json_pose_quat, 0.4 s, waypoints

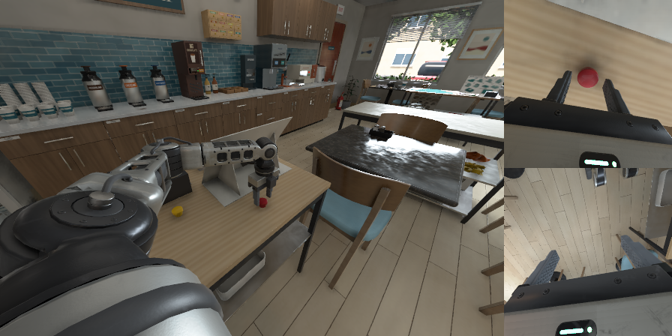R 311 -256 445, 0 0 -100, 0 100 0, 110. L 454 395 38, 0 0 -100, 100 1 0, 56. Base. Head 48 32. Camera 100 66 480, 57 63 -54, 74 -67 0
{"right": {"position": [0.311, -0.256, 0.445], "rotation": [0.000, 0.000, -1.000, 0.000], "gripper": 0.110}, "left": {"position": [0.454, 0.395, 0.038], "rotation": [0.002, -0.702, -0.712, 0.000], "gripper": 0.056}, "base": [0.000, 0.000, 0.000], "head": [0.836, 0.566]}

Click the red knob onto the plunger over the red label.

{"left": {"position": [0.454, 0.395, 0.019], "rotation": [0.002, -0.703, -0.712, 0.000]}, "head": [0.833, 0.566]}
